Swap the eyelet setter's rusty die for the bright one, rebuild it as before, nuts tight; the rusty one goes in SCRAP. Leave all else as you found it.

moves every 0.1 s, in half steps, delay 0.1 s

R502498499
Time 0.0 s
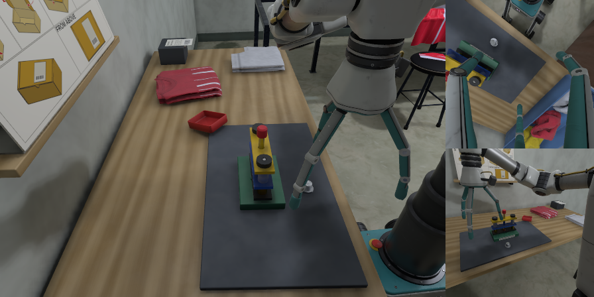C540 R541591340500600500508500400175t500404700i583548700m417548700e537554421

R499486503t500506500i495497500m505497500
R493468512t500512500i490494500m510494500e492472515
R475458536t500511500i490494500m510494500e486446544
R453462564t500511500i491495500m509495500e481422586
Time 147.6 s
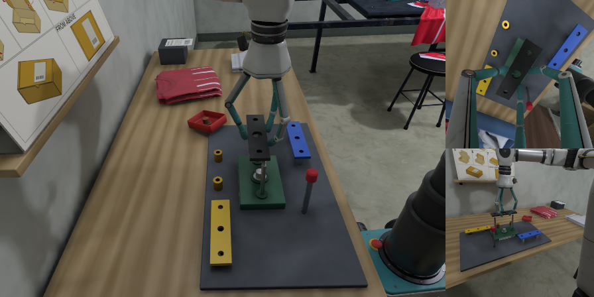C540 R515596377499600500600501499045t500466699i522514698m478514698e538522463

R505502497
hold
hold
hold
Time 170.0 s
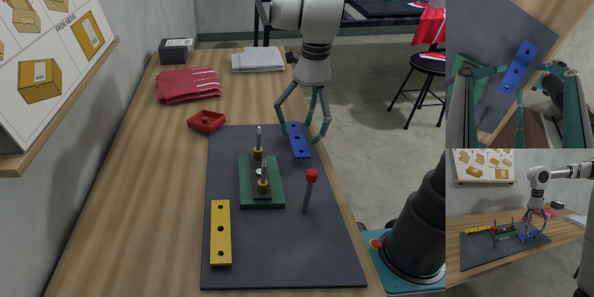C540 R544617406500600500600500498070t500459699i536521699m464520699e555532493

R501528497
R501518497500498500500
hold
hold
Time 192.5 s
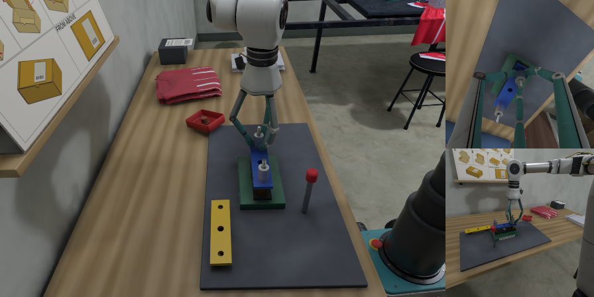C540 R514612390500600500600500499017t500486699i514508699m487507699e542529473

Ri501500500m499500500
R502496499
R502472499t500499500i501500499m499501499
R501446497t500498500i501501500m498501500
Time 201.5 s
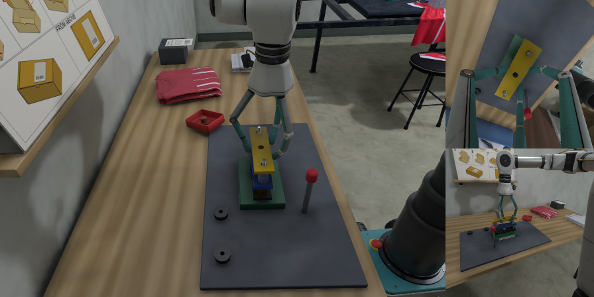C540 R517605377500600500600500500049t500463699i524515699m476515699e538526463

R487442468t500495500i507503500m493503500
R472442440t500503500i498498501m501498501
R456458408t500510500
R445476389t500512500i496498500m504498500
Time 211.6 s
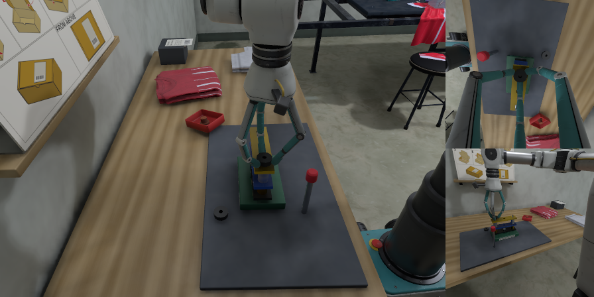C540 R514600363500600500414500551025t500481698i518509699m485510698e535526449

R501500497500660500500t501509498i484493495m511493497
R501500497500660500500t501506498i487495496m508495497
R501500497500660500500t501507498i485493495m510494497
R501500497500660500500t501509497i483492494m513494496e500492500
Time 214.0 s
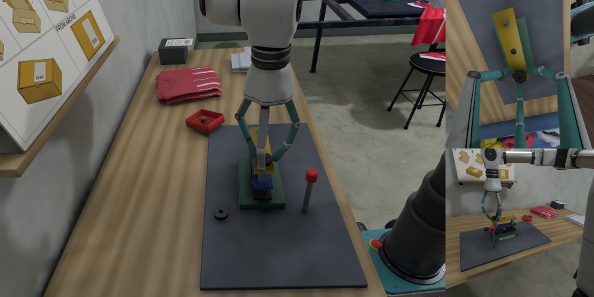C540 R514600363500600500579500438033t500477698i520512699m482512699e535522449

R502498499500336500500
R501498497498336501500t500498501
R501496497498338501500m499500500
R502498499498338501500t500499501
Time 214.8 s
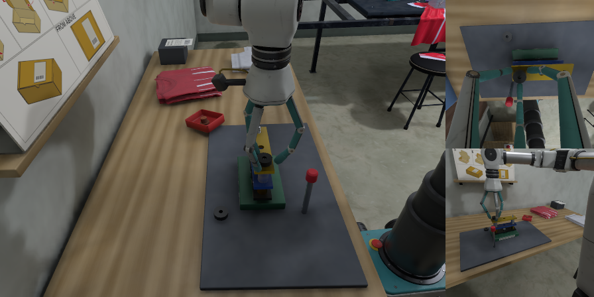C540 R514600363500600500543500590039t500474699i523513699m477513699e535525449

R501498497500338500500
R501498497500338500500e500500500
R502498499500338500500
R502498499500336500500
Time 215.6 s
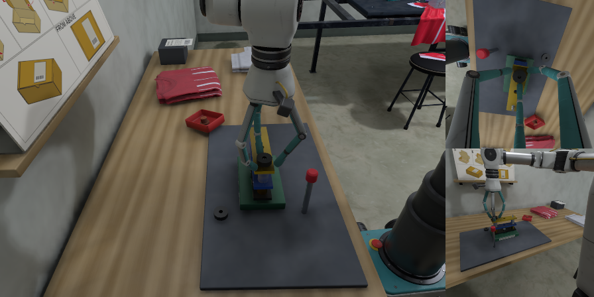C540 R514600363500600500403500523040t500474699i523513699m477513699e535526449

R502498499500338500500t500503500i497499500m503498500
R501498497500336500500t500509500i492496500m508495500
R501498497500352500500t500502499i497499499m503498499
R503498496500396500500t500506498i491495497m509495497
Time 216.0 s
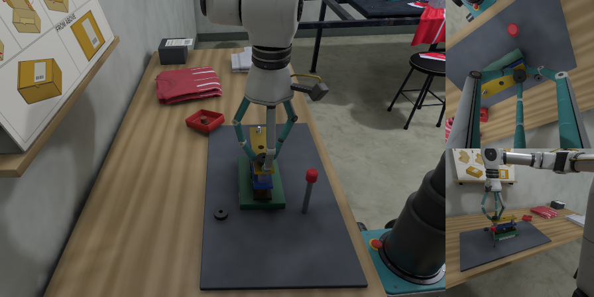C540 R514600363500600500421500439029t500479699i518511700m482510699e535527449

R502498499t500510497i488492496m512493496
R502498499500478500500
Rt500507499i492494498m509497498
Ri492493497
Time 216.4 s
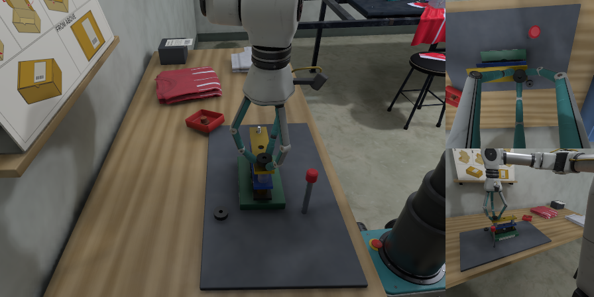C540 R514600363500600500446500416026t500480698i516511699m483508699e535528449

Rm510497497
hold
R504498498500534500500
R504498498500584500500e500494500
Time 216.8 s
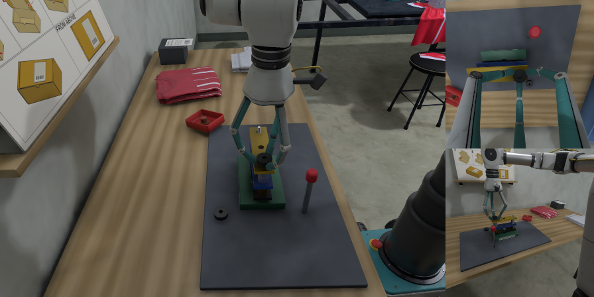C540 R514600363500600500445500416026t500480699i517510699m484509699e535528449

R504498498500628500500
R503498496502650499500
R503498496500658500500i489495497m508495497
R503498496500662500500
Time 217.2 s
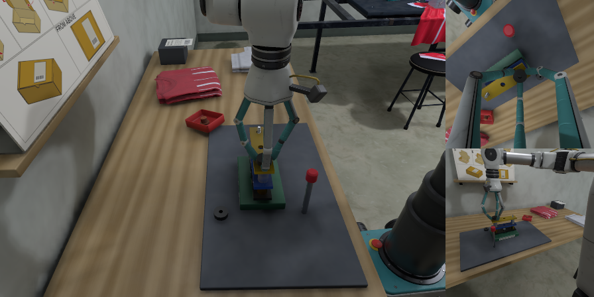C540 R514600363500600500406500466026t500480699i517510699m484510699e535527449

R503498496500662500500
R502498499500662500500
R501498497500662500500e500492500
R501498497500664500500
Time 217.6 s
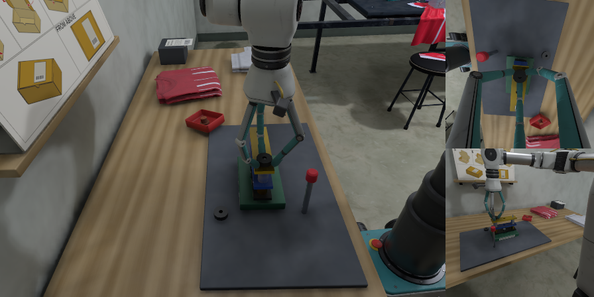C540 R514601363501600500420501561026t500480699i517510699m484509699e535527449

R501498497500664500500
R501498497500664500500
R502498499500664500500t500507498i489493497m510494497
R502498499502664499500t500509497i488492496m512493496
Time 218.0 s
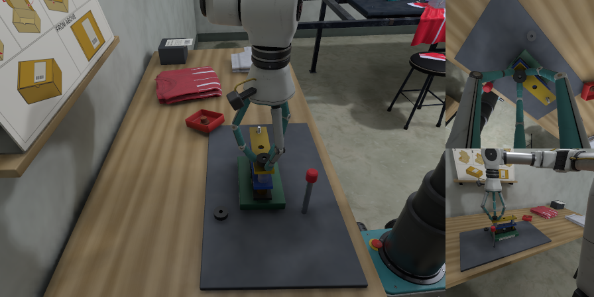C540 R514601362500600499486501599026t500480699i517510699m484509699e535526449

R502498499502664499500t500510497i486491495m514493495
R501500497502662499500t500507498i489494496m510495497
R501498497501662502500t500506498i491494496m509496497
R502498499501662502500e501490502
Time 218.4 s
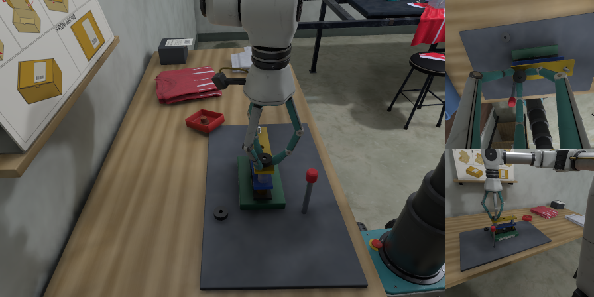C540 R514601362500600500568500573026t500480699i516510699m484509699e535525449

R502498499500664500500
R502498499500664500500t500507498i489493496m510494496
R502498499500664500500
R502498499500664500500t500506498i490495497m508495497
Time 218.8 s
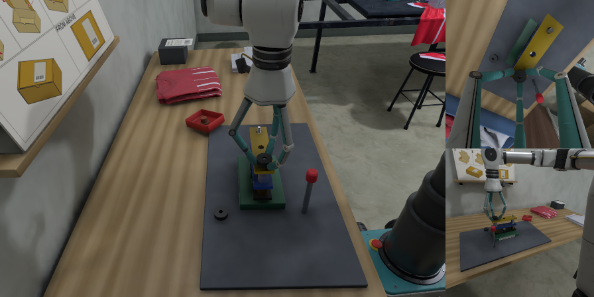C540 R514601362500600500600500493026t500480699i517510698m484509698e535524449

R502498499500662500500t500507498i489494496m510495497
R502498499500662500500t500506499i490495497m508495498e501492502
R502498499500662500500
R502498499500660500500t500505499i491495498m508496498
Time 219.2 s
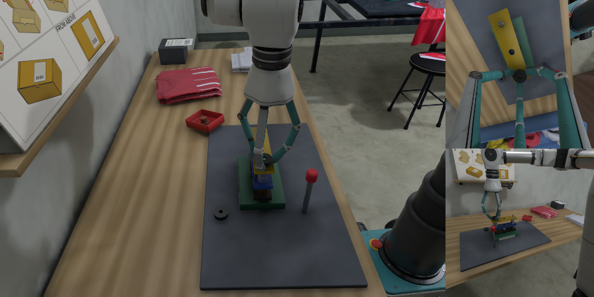C540 R514601362499600500557500418026t500480699i517510698m484509699e535523449

R502498499500594500500t500502499i496498499m503498499
R502498499500496500500t500500499i500500499m500500499
R504498498500410500500t500499500i501500500m499500500
R504498498500362500500t500498500i501500500m498501500
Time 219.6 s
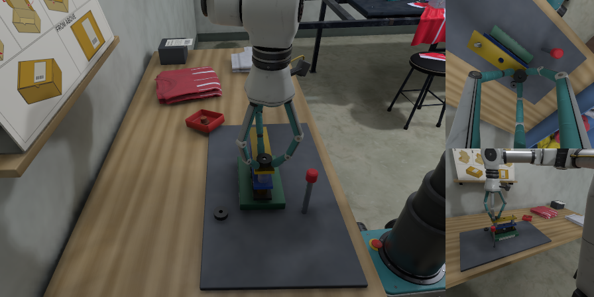C540 R514601363499600500519500402028t500480698i518512699m483510699e535522449

R504498498500344500500t500497500i502500500
R504498498502340499500i502501500m499502500e500506500
R502498499500338500500m498502500
R501498497500338500500t500499500i501501500m497502500
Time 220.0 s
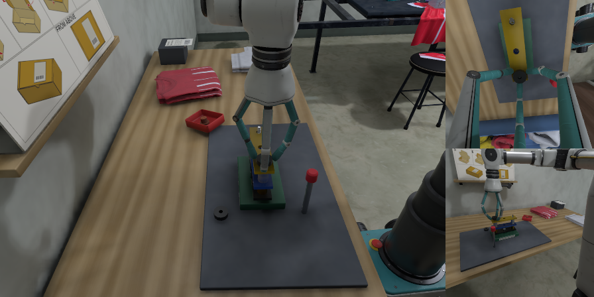C540 R514601363500600500585500448033t500477698i520512699m481511699e535524449

R501498497500336500500i501500500m498501500
R501498497501336502500t500498501i502500501
R504498498501336502500
R504498498500338500500m499500501
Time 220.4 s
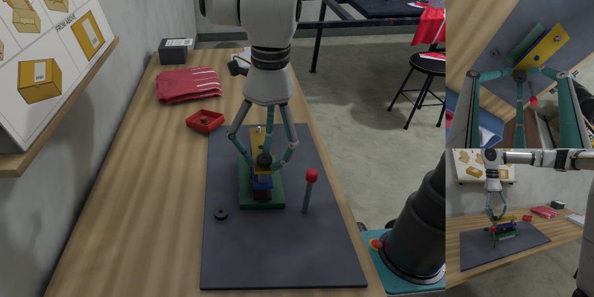C540 R514601363500600500594500534037t500475699i522513699m478513699e535524449

R504498498500338500500
R502498499500338500500
R501498497500336500500e500500500
R502498499500336500500
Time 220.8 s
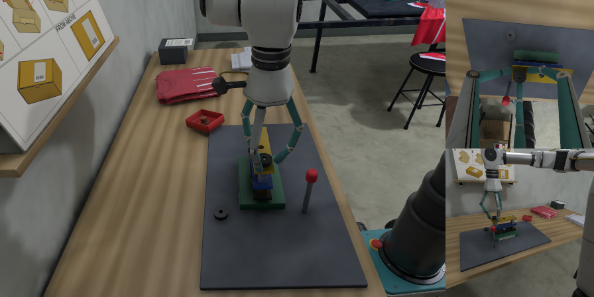C540 R514601363500600500533500594039t500474699i522513700m477513700e535526449

R501498497500336500500
R504498498500338500500
R504498498500338500500
R504498498500338500500
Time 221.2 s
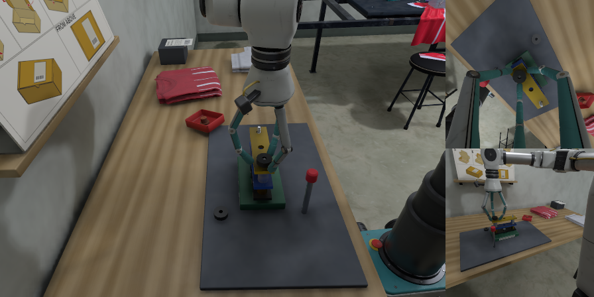C540 R514601363500600500447500585039t500474699i522513700m477513700e535526449

R502498499500336500500
R502498499500336500500
R502498499500336500500
R503498496500338500500t500501500i498499500m502499500
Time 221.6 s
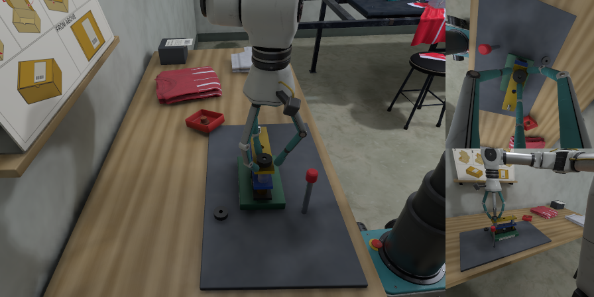C540 R514601363500600500401500512039t500474699i522513700m477513700e535527449

R503498496500338500500t500506500i495498500m505497500
R503498496500338500500t500510500i495498500m505497500
R502498499500372500500t500505500i495497500m505497500
R502498499500420500500t500499500i495497500m505497500
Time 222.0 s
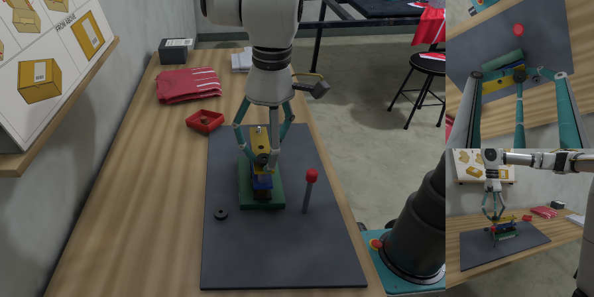C540 R514601362500600500428500431028t500480700i518511700m481510700e535528449

Rt500504499i496497499m506497498
Rt500510497i491494496m511495496
Rt500515496i485491494m516493494
Rt500515495i485490494m516492494
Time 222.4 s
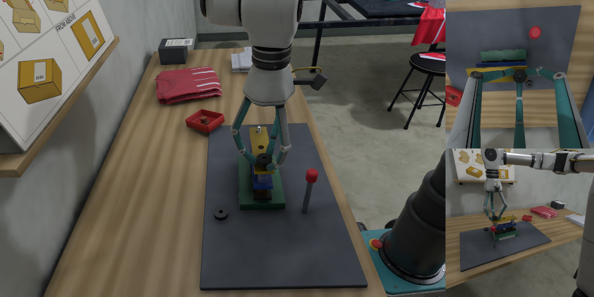C540 R514601363500600500446500416026t500481699i517510700m483509700e535528449

R501498497500514500500t500513496i486491494m515492494e500492500
R501498497500560500500t500509497i490493496m511494496
R501498497500606500500
R501498497500640500500i488495496m509493496
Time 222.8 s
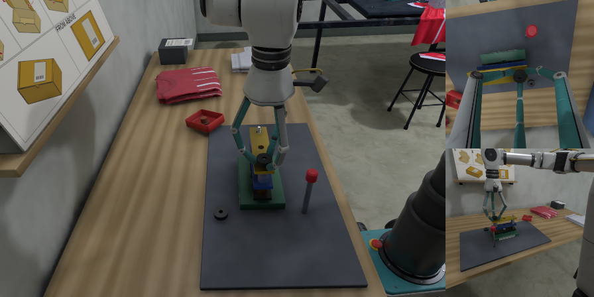C540 R514601363500600500434500425026t500481699i518508699m484510699e535527449

R501498497500656500500
R501498497502660499500
R501498497502662499500
R501498497500662500500t500512497i486495496m511492496
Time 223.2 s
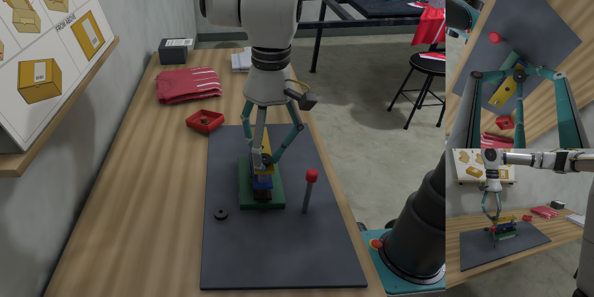C540 R514601363501600500400501498026t500481699i517509699m484509699e535527449

R502498499501664502500t500513496i485494495m513491495
R502498499501664502500t500514496i484493495m515490495
R502498499500664500500t500513496i485493495m514491495e501492502
R502498499500664500500
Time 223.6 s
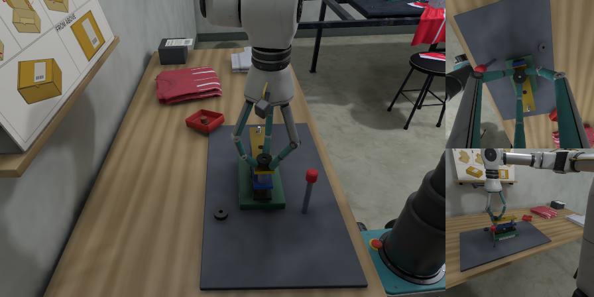C540 R514601362500600500436500577025t500481699i517509699m483509699e535527449

R502498499500664500500t500510497i489495496m511492496
R502498499500664500500t500509498m510492497
R502498499500662500500
R502498499500662500500
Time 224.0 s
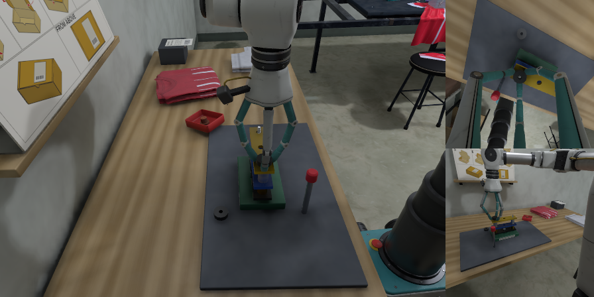C540 R514601362500600499520501598026t500481699i517509699m483509700e535526449

R502498499502662499500i489495497
R502498499502664499500
R502498499502664499500e500490500
R504498498500664500500
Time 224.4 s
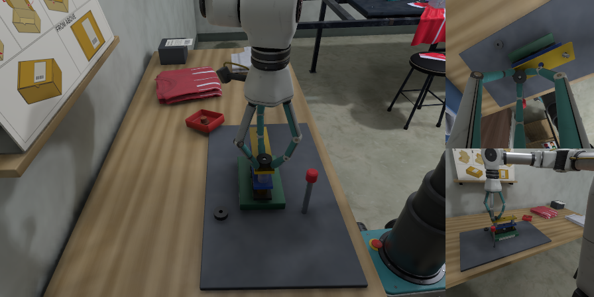C540 R514601363500600500588500547026t500481699i516510699m483509700e535525449

R504498498500664500500
R504498498500662500500
R504498498500662500500
R503498496502662499500
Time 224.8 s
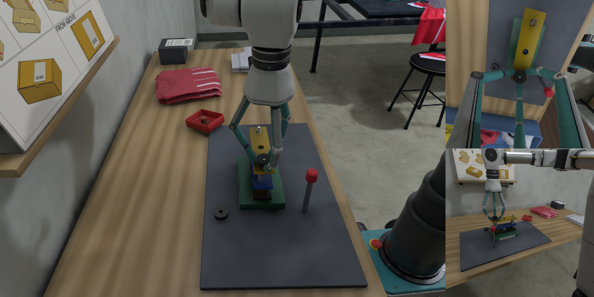C540 R514601363500600499587500451026t500481699i517510699m483509700e535523449

R503498496502664499500
R501498497502664499500
R501498497500634500500t500506498i493496497m507495497
R501498497500546500500t500501500i498499500m501499500
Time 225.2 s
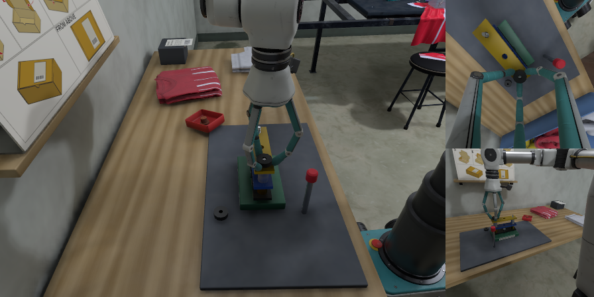C540 R514601363500600500519500402026t500481699i517510699m483509700e535523449

R502498499500452500500t500499500i500501500m499500500e501498502
R502498499500382500500t500499500i500501500m498500500
R502498499500350500500t500499500i501501500m498501500
R504498498500340500500t500498500i502501500m498502500
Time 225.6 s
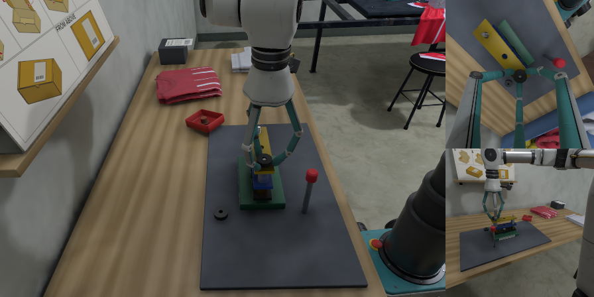C540 R514601363500600500546500411029t500479700i518511700m481510700e535522449

R504498498500338500500t500495500i504502500m495504500
R502498499500338500500m496503500
R501498497498338501500m498501500
R501498497498338501500t500499500
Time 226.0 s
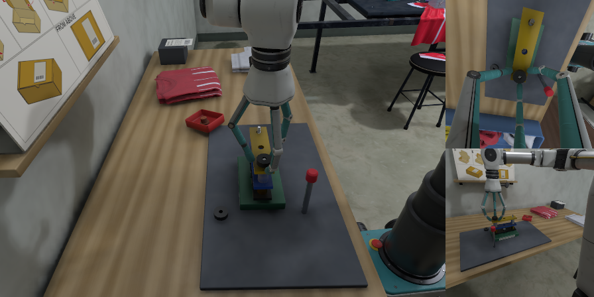C540 R514601363500600500598500479039t500474700i522513700m477513700e535524449

R502498499498336501500
R504498498501336502500
R504498498501336502500e500502500
R503498496501336502500
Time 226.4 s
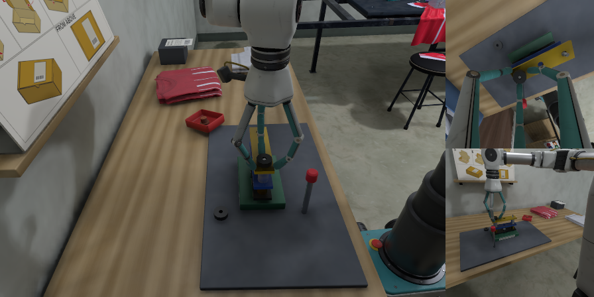C540 R514601363500600500578500563040t500474700i522513700m477513700e535526449

R501498497500338500500
R502498499500338500500
R502498499500338500500
R502498499500336500500
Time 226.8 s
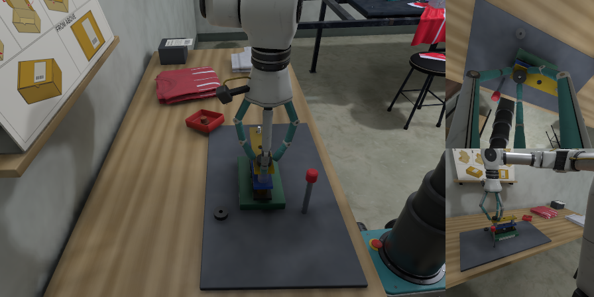C540 R514601363500600500500500600040t500474700i522513700m477513700e535526449

R504498498500336500500
R503498496500336500500
R503498496500338500500
R502498499500338500500
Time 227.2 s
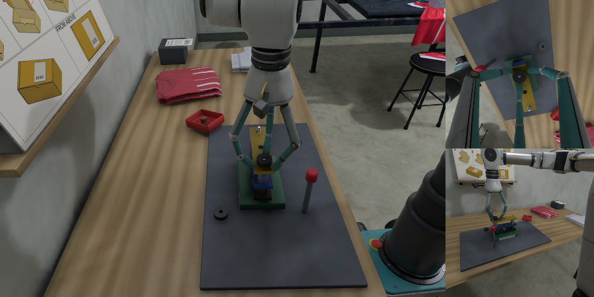C540 R514601363500600500422500562040t500474700i522513700m477513700e535527449

R502498499500338500500e500500500
R502498499500336500500
R504498498500336500500t500504500i496497500m505498500
R504498498500336500500t500510500i495497500m510495500
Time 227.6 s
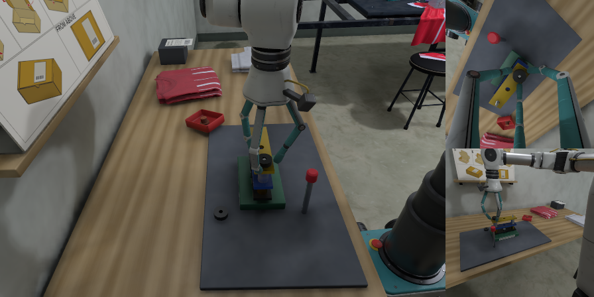C540 R514601363500600500405500468037t500475700i522513700m478512700e535527449

R502498499500352500500t500505500i495497500m506497500
R502498499500396500500t500505500i495497500m502499500
Rt500504499i496496498m505497498
Rt500509497i491492496m511494496
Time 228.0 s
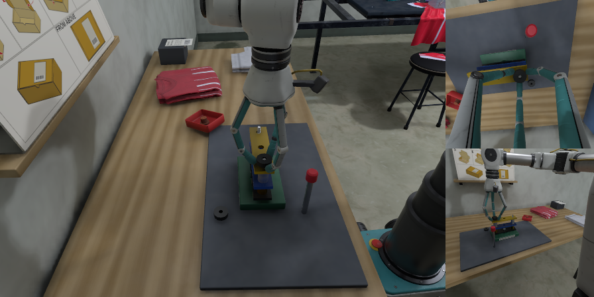C540 R514601363500600500444500417027t500480700i517512700m483510700e535528449

Rt500510496i489491495m514493495
Rm513493496
Rt500510497i489490496
R503496496500534500500t500515496i483487493m518489493
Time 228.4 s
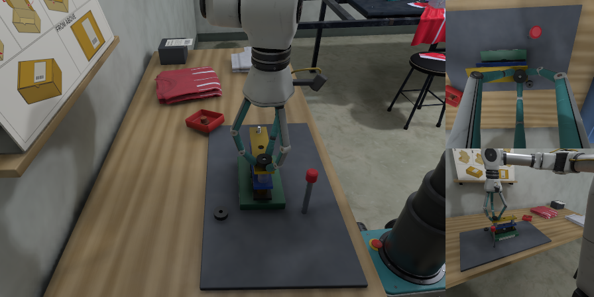C540 R514601363500600500446500416026t500481699i517511699m484509700e535528449

R504496498500584500500t500516495i482486492m520488492
R504498498500628500500i481486492
R504498498500650500500m518487492e500494500
R503498496500658500500i480488492
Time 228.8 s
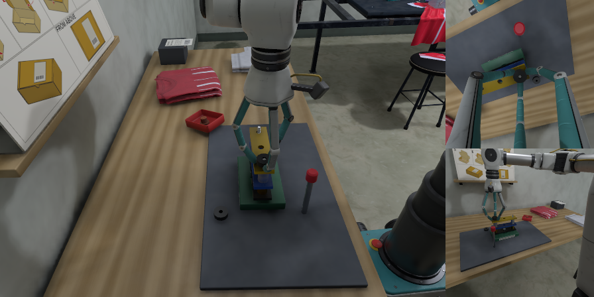C540 R514601363500600500415500447025t500482699i517510699m485510699e535528449

R503496496502662499500
R503496496500664500500
R503496496500664500500t500517494i480487492m518486492
R503498496500664500500t500519494i477486491m521484491
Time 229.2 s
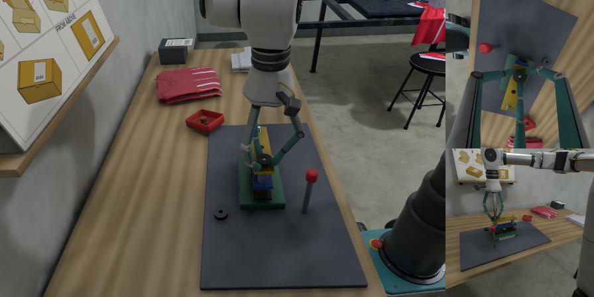C540 R514601363500600500405500531025t500481699i517510699m485510699e535527449

R501498497500662500500t500521492i475484489m524482489
R501498497500662500500t500523492i473483488m526481488
R501496497500664500500e500490500
R501496497501664502500t500522492
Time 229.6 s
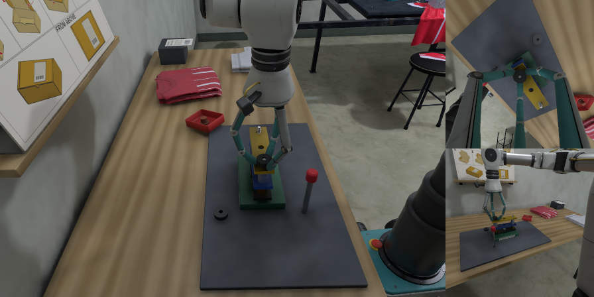C540 R514601363501600500464501593024t500482699i517510699m485510699e535527449

R501496497501664502500m525481488
R501496497500664500500
R499496498500664500500
R499496498500664500500
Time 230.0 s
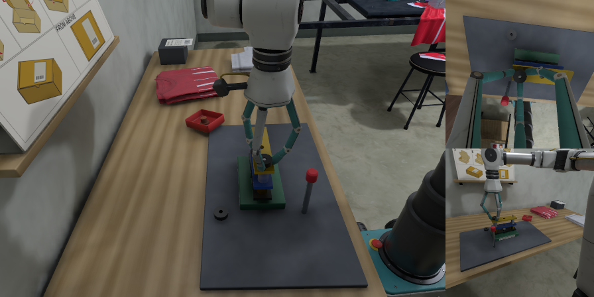C540 R514601362500600500550500586024t500482699i517510699m485510699e535525449

R499496498500662500500
R502498499500662500500
R502498499500664500500i474482488m525480488
R502496499502664499500e501492502
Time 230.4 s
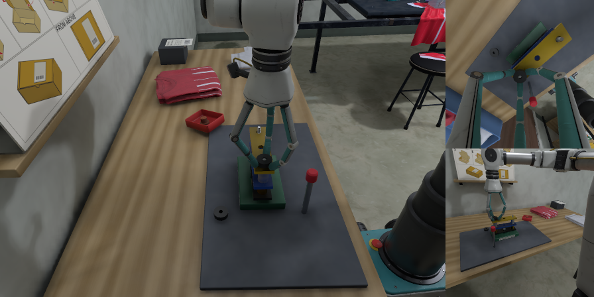C540 R514601362500600499599500515024t500482699i517510699m485510699e535525449

R502496499502664499500
R502496499502664499500
R502496499500664500500
R502498499501664502500
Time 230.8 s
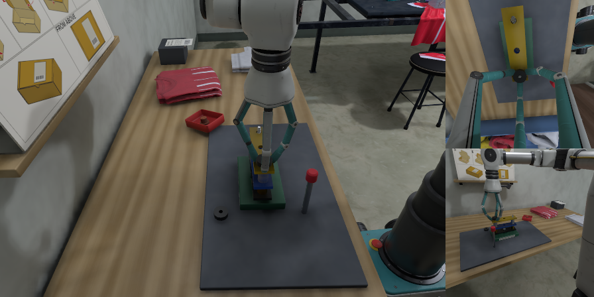C540 R514601362500600500574500432024t500482699i517510699m485509699e535524449

R503498501500660500500t500520493i476484489m522482489
R502496499500592500500t500509497i489493496m510491496
R502496499500496500500t500499500i500500501m500500501e501496502
R502496499500410500500i501501500m499501500
